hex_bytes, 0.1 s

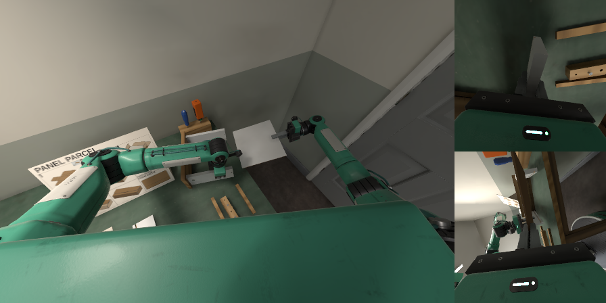R 239 599 496, -95 27 -17, 26 96 3, 3. L -41 679 328, -3 100 -1, 16 0 -99, 15. Base. Head -6 55. Camera 749, 0 83 56, 100 0 0

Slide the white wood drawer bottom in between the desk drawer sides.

800800800800800800FF27D38007B38008797E7FFF800800800800800
